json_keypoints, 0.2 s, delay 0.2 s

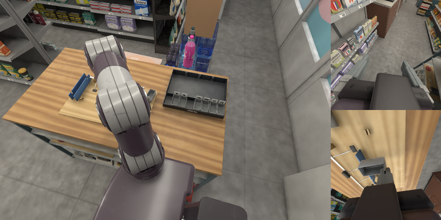R 351 -481 998, 26 -1 -96, 2 100 0, 3. L 337 412 1182, 85 18 -50, 21 -98 0, 94. Base. Head -75 58. Camera -41 -66 1713, 13 -51 -85, -97 -26 0
{"right": {"points": [319.5, -480.2, 1113.3, 350.8, -492.8, 997.6, 351.2, -469.9, 997.5]}, "left": {"points": [235.8, 389.6, 1242.2, 349.5, 356.0, 1182.2, 325.4, 467.5, 1182.6]}, "base": [0.0, 0.0, 0.000], "head": [-1.311, 1.015]}

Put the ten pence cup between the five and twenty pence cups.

{"right": {"points": [266.8, -511.1, 1131.2, 299.2, -507.5, 1015.3, 291.5, -489.0, 1015.4]}, "left": {"points": [235.3, 389.1, 1242.6, 348.9, 355.5, 1182.6, 324.9, 466.9, 1183.0]}}
